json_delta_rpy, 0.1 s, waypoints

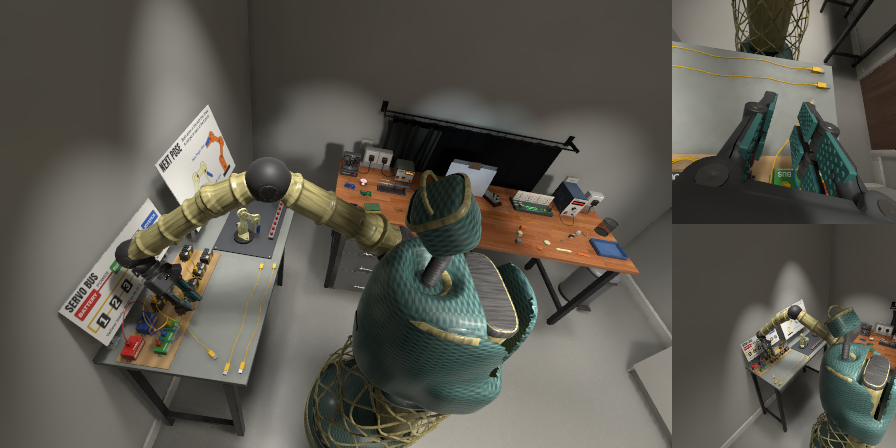R 738 -51 159, -64 18 -75, 28 96 0, 27. Base. Camera 402 508 1140, -10 -71 -70, -99 0 15

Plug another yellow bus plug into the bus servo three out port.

{"arm": {"position": {"x": -29.9, "y": 46.4, "z": -29.5}, "rotation": {"roll": 4.6, "pitch": 14.0, "yaw": -24.1}}, "base": {"forward": 0.0, "left": 0.1, "turn_left": 0.0}}
